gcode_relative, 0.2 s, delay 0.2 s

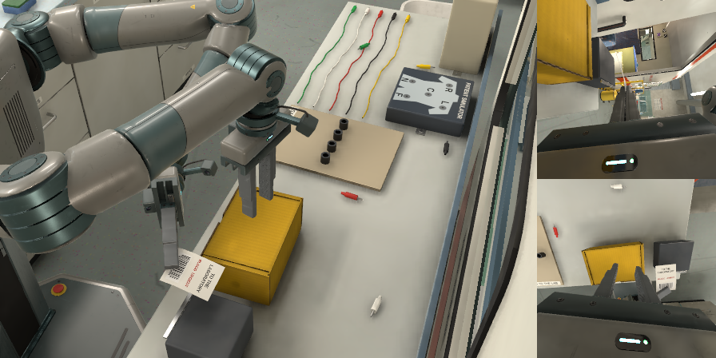R 650 -51 212, 0 0 -100, -34 -94 0, 40. L 525 -161 135, 38 -91 -14, 5 -13 99, 0. Base. Camera 849 -760 956, -18 71 -69, 97 25 0

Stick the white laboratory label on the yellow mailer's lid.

T2 G91 G1 X6.8 Y19.3 Z0.2 A0.0 B0.0 C0.0 S0.0
